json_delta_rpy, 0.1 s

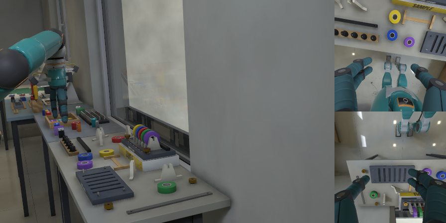R 357 -256 263, 0 0 -100, 0 100 0, 85, tips 0 -55 146, 12 47 147, -12 47 147. L 422 103 264, 0 0 -100, 6 -100 0, 86, tips 0 55 146, 12 -48 147, -12 -48 147. Base. Camera 153 -1519 487, 40 90 -18, 91 -42 -6

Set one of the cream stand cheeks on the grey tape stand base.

{"right": {"grip": 0.53, "thumb": {"thumb_x": 0.0, "thumb_y": 2.5, "thumb_z": 0.0}, "index": {"index_x": 0.0, "index_y": -4.8, "index_z": -5.9}, "middle": {"middle_x": 0.0, "middle_y": -4.8, "middle_z": -5.9}}, "left": {"position": {"x": 8.2, "y": 11.3, "z": -5.9}, "rotation": {"roll": -0.1, "pitch": 0.1, "yaw": 0.9}, "grip": 0.55, "thumb": {"thumb_x": 0.0, "thumb_y": -2.7, "thumb_z": 0.0}, "index": {"index_x": 0.0, "index_y": 3.2, "index_z": 0.0}, "middle": {"middle_x": 0.0, "middle_y": 3.2, "middle_z": 0.0}}}
